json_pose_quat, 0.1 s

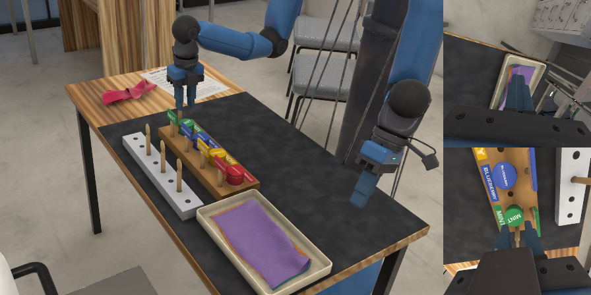R 463 -219 134, 0 0 -100, 100 -4 0, 27. L 411 384 188, 40 6 -91, 90 12 41, 0. Base. Camera 1084 809 790, -50 -67 -56, -82 57 6
{"right": {"position": [0.463, -0.219, 0.134], "rotation": [0.001, 0.721, 0.692, -0.002], "gripper": 0.027}, "left": {"position": [0.411, 0.384, 0.188], "rotation": [0.137, 0.644, 0.736, 0.158], "gripper": 0.000}, "base": [0.000, 0.000, 0.000]}

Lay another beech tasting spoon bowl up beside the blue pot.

{"right": {"position": [0.486, -0.203, 0.138], "rotation": [-0.001, 0.722, 0.692, -0.002]}, "left": {"position": [0.412, 0.384, 0.188]}}
